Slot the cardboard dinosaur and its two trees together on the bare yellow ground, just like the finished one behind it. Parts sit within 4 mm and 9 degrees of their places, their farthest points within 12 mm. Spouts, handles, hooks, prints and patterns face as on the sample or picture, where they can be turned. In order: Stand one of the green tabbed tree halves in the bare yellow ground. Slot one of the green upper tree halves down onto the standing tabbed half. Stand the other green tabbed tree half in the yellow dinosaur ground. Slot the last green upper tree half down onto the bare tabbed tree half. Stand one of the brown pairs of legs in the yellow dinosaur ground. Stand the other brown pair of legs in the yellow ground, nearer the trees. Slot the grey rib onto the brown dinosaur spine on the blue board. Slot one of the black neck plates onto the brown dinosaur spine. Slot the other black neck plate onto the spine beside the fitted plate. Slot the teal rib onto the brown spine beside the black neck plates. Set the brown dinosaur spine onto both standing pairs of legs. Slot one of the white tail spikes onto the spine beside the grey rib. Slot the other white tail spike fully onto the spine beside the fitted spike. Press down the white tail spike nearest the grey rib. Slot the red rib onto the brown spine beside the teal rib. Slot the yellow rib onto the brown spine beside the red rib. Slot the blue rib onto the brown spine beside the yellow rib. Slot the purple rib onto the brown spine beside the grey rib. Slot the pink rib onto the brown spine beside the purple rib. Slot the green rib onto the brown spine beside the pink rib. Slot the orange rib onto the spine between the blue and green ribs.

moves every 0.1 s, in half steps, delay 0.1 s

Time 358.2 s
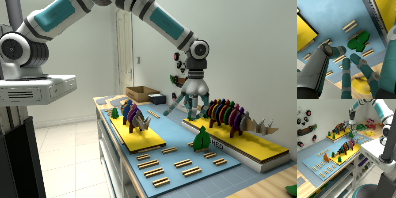C513 R542553405500600501541501409014t500485647i613464629m509512647r491512647l391465632e454438405

R524514485
R508512494500500498500
hold
hold
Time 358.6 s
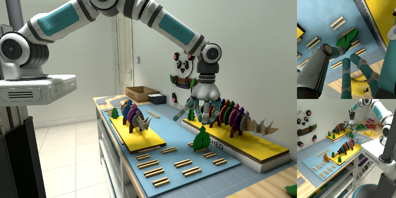C513 R549557401499600500541500409014t500485647i613464629m509512647r491512647l391465632e459446403

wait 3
R498498500
hold
R498498500
hold
hold
R498504498
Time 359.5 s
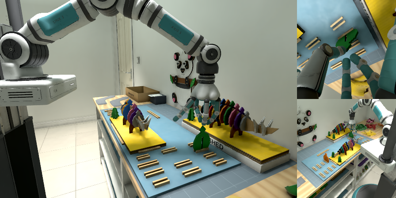C513 R549557401500600500541500409014t500485647i613464629m509512647r491512647l391465632e459446403

R498512498500502500500
R498518498
R498518498
R498518498
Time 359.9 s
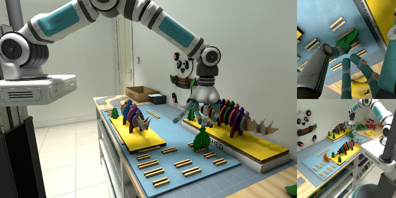C513 R549560401500600500540500408014t500485647i613464629m509512647r491512647l391465632e460447403

R498518500t500502500m499498500r502498500
R498512500t500505500m497495500r503496500
R498504500t500506500r503496500
R498500498t500506500m496495500r504495500
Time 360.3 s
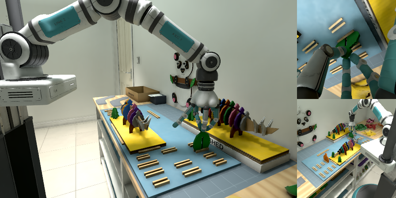C513 R549564401500600500540500408010t500487647i613464629m508511647r492511647l391465632e461449403

Rt500501500r504495500
Rt500509494i499500501m494493494r505493494l498499498
Rt500518487i496501503m490486488r510487488l501500500
Rt500524482i494502506m486483484r513483484l503501503
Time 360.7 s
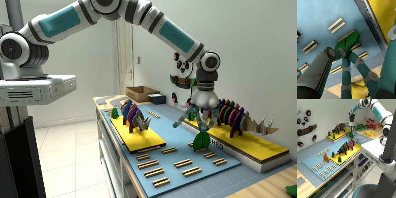C513 R549564401500600500540500408004t500490648i613464630m507508648r494508648l391465633e461449403

Ri494502505m487483486l505502504
R498496500t500522485i494502505l505501503
R498488500t500521485i494502505m488483486l504501503
R498474498i494502505l506502504
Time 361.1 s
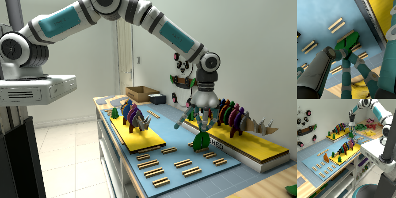C513 R549564401500600500540500408002t500492646i606466635m506508647r494508646l397467637e461449403

R498454498i494502504l506502504
R496434500i497501502l504501503
R492410502l504501502
R484394509i497501502l502501501
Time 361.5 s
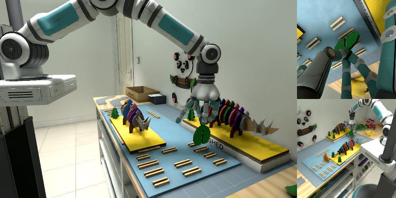C513 R549555401500600500540500408002t500492646i599468641m506508647r494508646l402468641e458444403

R465390521i497501502l500500499
R441400536l502501501
R421414547
R408430555m489483487l505502502
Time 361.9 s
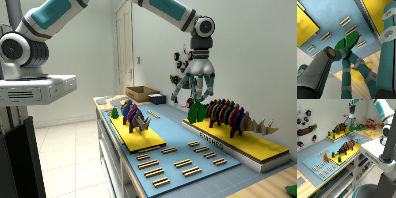C513 R542532406500600500540500408002t500492646i597469642m506508647r494508646l405469642e447429405

R400448561
R398460563
R396468565l502500501
R392472566
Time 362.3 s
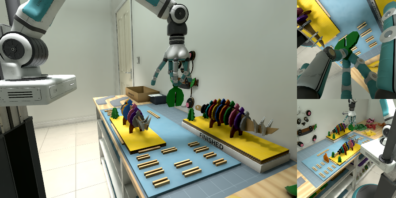C513 R521520419501600500540499408002t500492646i596469642m506508647r494508646l410471644e428413410

R392476566
R392480566
R392488566
R396498563
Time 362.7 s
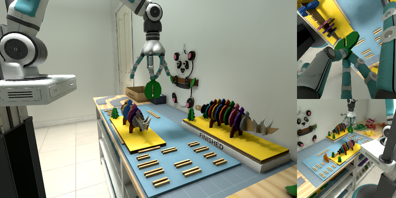C513 R497514434501600500540499408002t500492646i596469642m506508647r494508646l411471645e409404412

R410516553
R429534540
R457550525
R480556511
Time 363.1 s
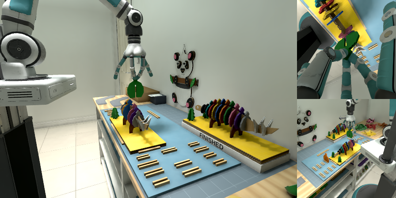C513 R478518446500600499540499408002t500492646i596469642m506508647r494508646l411471645e398401412

R492546502r513482485
R498528498
R498512498
hold
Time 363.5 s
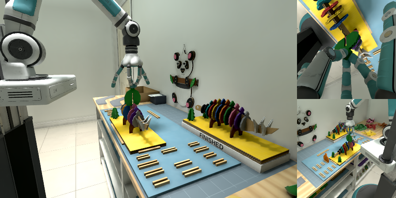C513 R475528448500600500540500408002t500492646i596469642m506508647r494508646l411471645e402403414

hold
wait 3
R500498496
Rm490484488
R498498496
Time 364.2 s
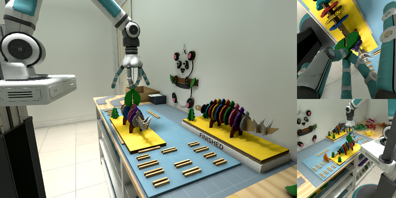C513 R475528448500600500540500408002t500492646i596469642m506508647r494508646l411471645e402403415

hold
hold
hold
R496500496500500496500
R492502496502500492500
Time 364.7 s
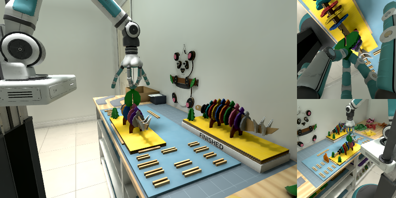C513 R475528447500600500540500408002t500492646i596469642m506508647r494508646l411471645e402403414

R494504498
R496504498
R500504498
hold
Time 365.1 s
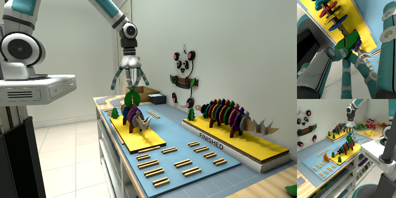C513 R474529447503600501540499408002t500492646i596469642m506508647r494508646l411471645e400402414

R498504496
R498508498
R498510498r513481484
R498512498
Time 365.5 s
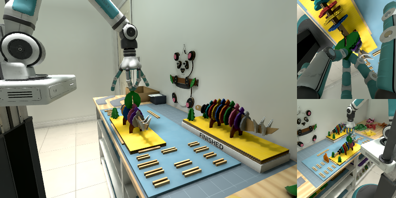C513 R474531447503600501540499408002t500492646i596469642m506508647r494508646l411471645e401402414

R498512498
R500512498
R500512498
R498512496
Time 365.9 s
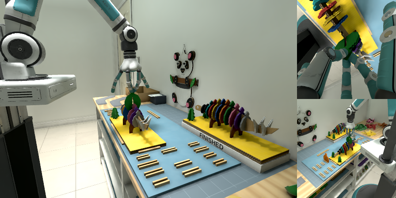C513 R475533447503600501540499408002t500492646i596469642m506508647r494508646l411471645e403403415

R498512496
R498514498
R500514498
R500512498
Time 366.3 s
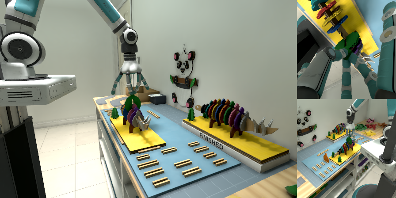C513 R475535447503600501540499408002t500492646i596469642m506508647r494508646l411471645e404403416

R500512498498500502500
R498512498m491484489
R498512498
R500512498
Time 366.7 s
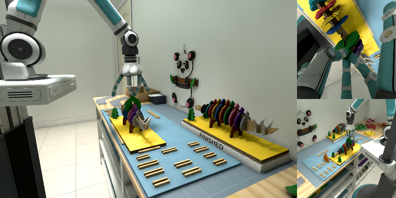C513 R475538448502600500540499408002t500492646i596469642m506508647r495508646l411471645e407404417

R500512498
R500512498
R498512498
R498512498500500502500
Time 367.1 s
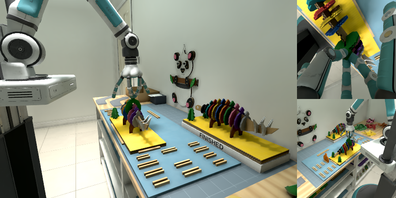C513 R475540448502600500540499408002t500492646i596469642m506508647r495508646l411471645e408405418

R498514498
R500514498
R498512498
R498512496
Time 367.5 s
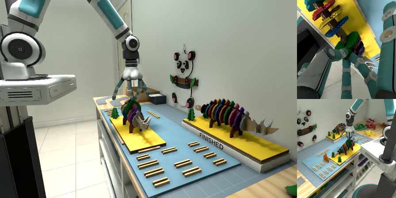C513 R475543448502600500540499408002t500492646i596469642m506508647r495508646l411471645e411406419

R498512496
R498512498
R498512498
R498512498
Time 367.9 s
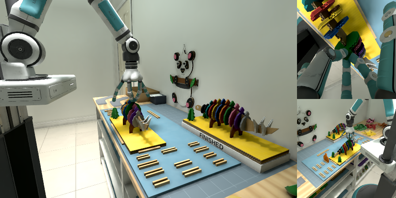C513 R475545448502600500540499408002t500492646i596469642m506508647r495508646l411471645e412406419

R498512498
R498512498
R498512498
R498514498
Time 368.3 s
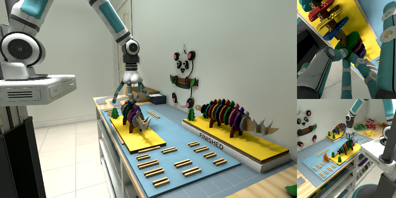C513 R475547448502600500540499408002t500492646i596469642m506508647r495508646l411471645e414407420

R498514498
R498512498
Rt501522484m491485489r513480483
hold
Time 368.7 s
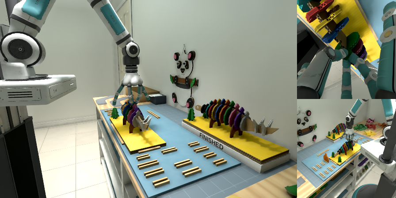C513 R475549448502600499540499408002t500492646i596469642m506508647r495508646l411471645e415408421

hold
R498502498t500511493m495492495r507490492
R498500498t500499500m500500501r500500501
Rm500501500r500501500
R498500498
Rt500500499m500500499r500500499
Rt500499499m501500499r499500499
Rt500496499m502502499r498502499
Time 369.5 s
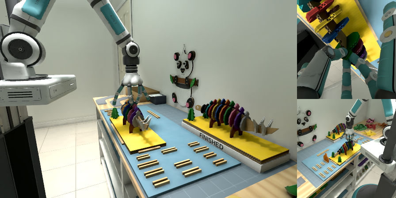C513 R475549448501600499540499408007t500490646i596469642m507510647r493510647l411471645e415408421

Rt500496500
R498496498t500498500
R498488498t500499501i505498496l492498496
R498478498i509497494l487496492
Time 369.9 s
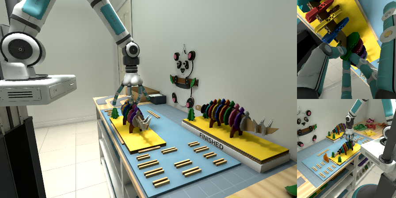C513 R475549448501600499540499408012t500486646i596469642m509511646r492511646l411471645e415408421

R496464502i510497493r500500501l487496492
R496456512i510497492m500501500l487496491
R491466536i507498494l490497493
R488484560t500499500l492498494
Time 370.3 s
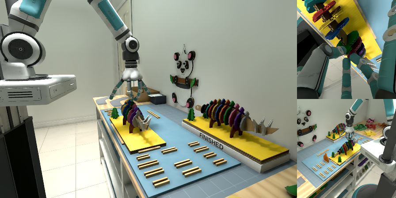C513 R475542449502600500540499408013t500486646i607465635m509512646r491512647l397467637e410406419

R485504583i506498494l494498495
R483516595i504499496
R479520597
R479518597502500502500i504499496
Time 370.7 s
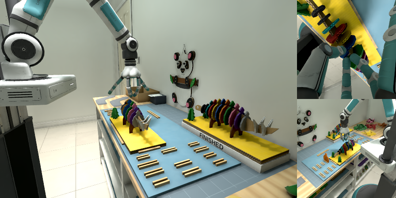C513 R472542467502600499540498408014t500485646i609465633m509512646r492512647l389464630e411408426

R479518599i504499496
R479520599i506498494l499500499
R481520599
R481520597i504498496
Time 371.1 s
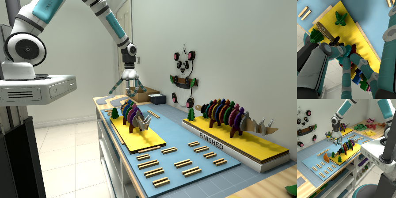C513 R468547489501600499540499408014t500485646i609465633m509512646r492512647l388464630e415413438

R481520597502498502500i504498496
R481518595
R483518583
R484518565
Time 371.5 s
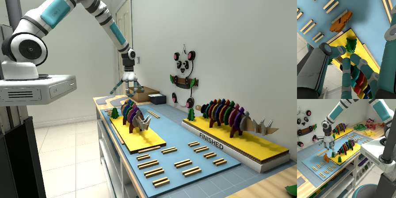C513 R464552511500600499541499409014t500485646i611464631m509512646r492512647l387464629e417421451

R491516538
R497514516
R498508502
hold
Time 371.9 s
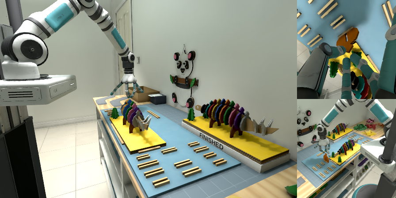C513 R462556521500600499540499409014t500485646i612463630m509512646r492512647l387464629e418427457

R498498498
hold
R498498496502500500500
R502500490506500502500
R505504484512500504500
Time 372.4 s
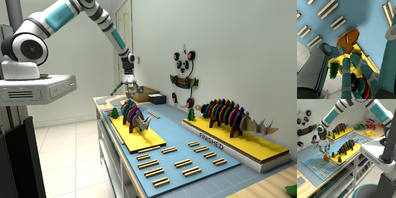C513 R462557521500600500540500409014t500485646i612463630m509512646r492512647l387464629e418427457

R505508484514502506500
R504510488510500504500
R502514492506500502500
R498518498
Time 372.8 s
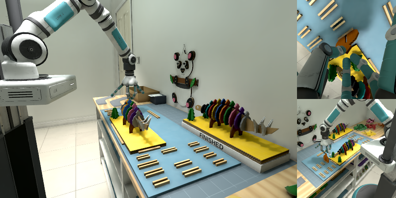C513 R463558519497600508540509409014t500485646i612463630m509512646r492512647l387464629e420426455

R496520500
R498518500t500501500i501500499m499499500r501498500
R498512498500500500500t500505500m497497500r503495500
R498506498
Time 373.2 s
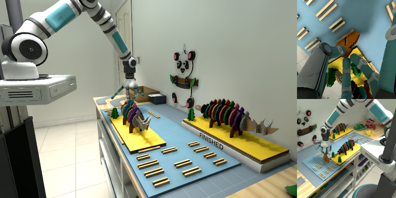C513 R463563519496599510540510409014t500485646i612463630m509512646r492511647l387464629e421428456

Rt500505500m497496500r504495499
Rt500501500m497496500r504495501
R498498498t500499500m496496500r501499499
Rm495494501
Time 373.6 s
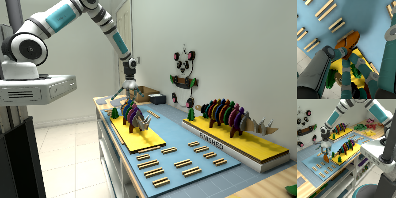C513 R463564519496599510540510409006t500489647i611464631m507509647r494508649l387464629e421428457

Rt500505497m494493499r505494496
Rt500515492i499500500m492490491r511487492l504501504
Rt500522486i497501503m488485484r515481487l506502505
Rt500524484i494502505m486483482r516480484l506502505
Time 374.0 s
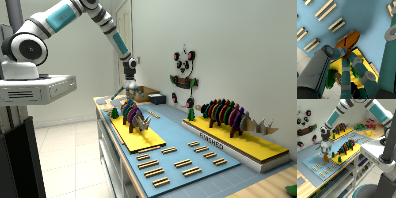C513 R463564519496599510540510409003t500488647i610464632m506506649r494506648l388464629e421428457

Ri495502504r516479484l506502505
Ri495502504l506502505
Ri495502504m486484485l506502505
Ri495502503l506502504
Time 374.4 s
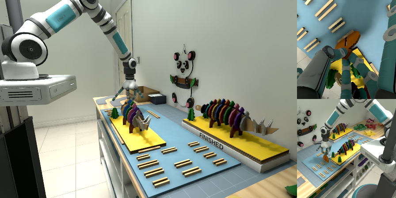C513 R463564519496599509540510409001t500490646i603466637m506506647r495505649l395466636e421428457

Ri498501502r516479483l506502504
Ri499500501m486485486l506502504
R498488498i497501502r516478483l506502504
R498476498i498500501
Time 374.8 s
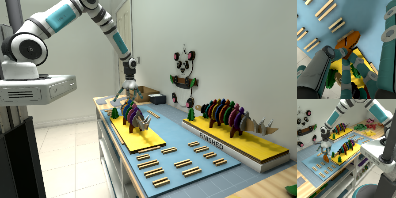C513 R463564519496599509540510409001t500490646i600468640m506506647r495505649l402468641e421428457

R498454498i500500499r516478482
R498434498m486483485l501500500
R500408494
R501392484r517477481
